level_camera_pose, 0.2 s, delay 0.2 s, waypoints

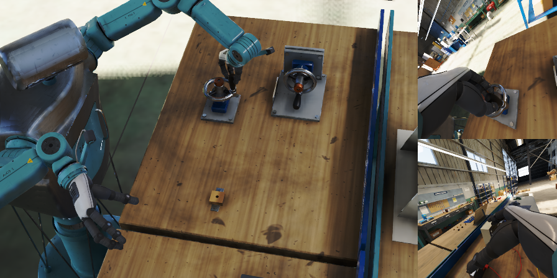R -243 1067 724, 84 49 -21, -14 -18 -97, 96, tips 15 -12 123, 21 106 124, 4 106 125. L -18 1344 1438, 0 100 0, 54 0 -84, 21, tips 15 -27 124, 24 -62 125, 6 -63 125. Base. Camera 1507, -5 75 66, 100 7 0
R439767431584549479486482403096t500500500i500500500m500500500 L495836610500600500554500416021t500500500i500500500m500500500 B500500500

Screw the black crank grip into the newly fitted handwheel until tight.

L495836609500600500466500406003t502478494i498510497m499510496
